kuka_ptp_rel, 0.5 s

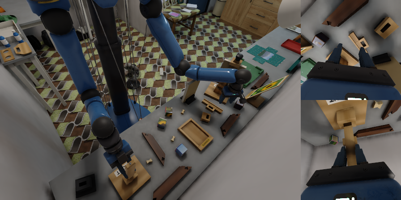R joints -6 24 99 6 -88 -8, 670 -134 977, 56 16 -81, -27 96 0, 29. L joints 35 33 79 -7 -111 119, 513 544 916, -5 10 -99, -41 -91 -7, 53. Torso joints 668. Base. Camera 834 -132 1639, -55 27 -79, 41 91 3

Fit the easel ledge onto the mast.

R: GRIP(0.0)
L: PTP_REL {A1 0.36, A2 6.99, A3 -16.60, A4 3.59, A5 2.04, A6 20.03}
